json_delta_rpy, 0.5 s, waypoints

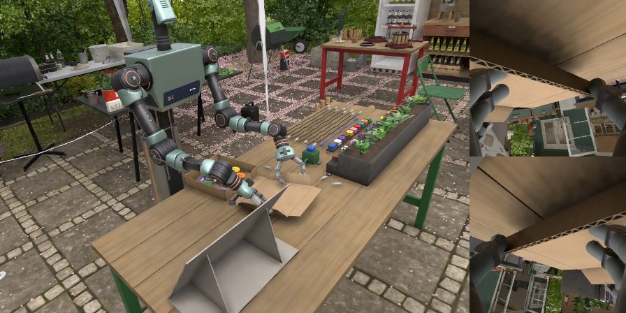R 655 -124 55, 55 42 -72, -76 61 -22, 82, tips 0 -51 146, 12 48 147, -12 49 146. L 647 108 54, 59 -44 -68, 72 66 20, 82, tips 0 51 146, 12 -48 146, -12 -49 147. Base. Camera 1219 -948 832, -57 67 -48, 79 61 -8

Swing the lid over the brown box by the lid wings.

{"right": {"position": {"x": -10.0, "y": 13.8, "z": 44.6}, "rotation": {"roll": 4.3, "pitch": -12.1, "yaw": 0.7}, "grip": 0.64, "thumb": {"thumb_x": 0.0, "thumb_y": 1.2, "thumb_z": -1.0}, "index": {"index_x": 0.0, "index_y": 0.2, "index_z": 0.1}, "middle": {"middle_x": 0.0, "middle_y": -0.2, "middle_z": 0.0}}, "left": {"position": {"x": -9.0, "y": -14.6, "z": 44.7}, "rotation": {"roll": -1.5, "pitch": -10.8, "yaw": -0.3}, "grip": 0.64, "thumb": {"thumb_x": 0.0, "thumb_y": -2.7, "thumb_z": -0.1}, "index": {"index_x": 0.0, "index_y": -1.3, "index_z": 0.2}, "middle": {"middle_x": 0.0, "middle_y": 0.3, "middle_z": 0.0}}}
